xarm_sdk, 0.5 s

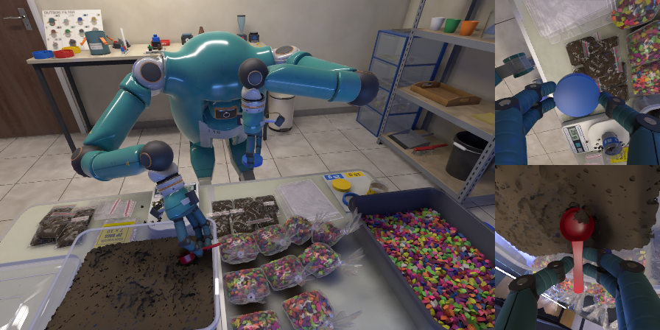R 612 -147 76, 53 28 -80, -81 45 -38, 8, tips 0 -12 144, 12 13 146, -12 13 146. L 406 33 172, 0 0 -100, 92 -38 0, 53, tips 0 35 146, 12 -35 147, -12 -35 147. Base. Camera 1019 -131 576, -80 19 -56, 24 97 -1
right.set_servo_cartesian([611.9, -147.2, 75.9, -154.7, 27.8, -106.6])
right.set_gripper_position(56)
right.move_thumb(0.0, -12.4, 143.9)
right.move_index(11.5, 13.4, 146.1)
right.move_middle(-11.5, 12.7, 145.8)
left.set_servo_cartesian([406.5, 32.7, 171.9, 179.7, 0.0, 67.4])
left.set_gripper_position(359)
left.move_thumb(0.0, 35.4, 145.6)
left.move_index(11.5, -34.7, 146.9)
left.move_middle(-11.5, -35.2, 146.7)
base.move(0.0, 0.0, 0.0)

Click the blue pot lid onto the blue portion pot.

right.set_gripper_position(0)
right.move_thumb(0.0, 10.5, 131.3)
right.move_index(11.5, -3.8, 138.9)
right.move_middle(-11.5, -9.1, 135.0)
left.set_servo_cartesian([406.6, 32.7, 171.9, 179.7, 0.0, 67.4])
left.set_gripper_position(259)
left.move_thumb(0.0, 20.9, 142.8)
left.move_index(11.5, -24.5, 145.1)
left.move_middle(-11.5, -23.9, 145.2)
base.move(-0.1, 0.0, 0.0)
